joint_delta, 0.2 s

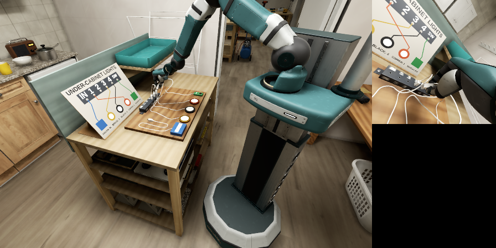R joints 75 53 98 -23 -4, 248 -634 164, 3 -26 -96, 31 -91 26, 3, tips 14 32 125, 17 55 127, 7 45 64. Torso joints 822. Base. Camera 696 269 644, -46 -63 -62, -80 60 -2

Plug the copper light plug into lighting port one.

R481502483532418497t502513496i501490497m500500500 B500500500
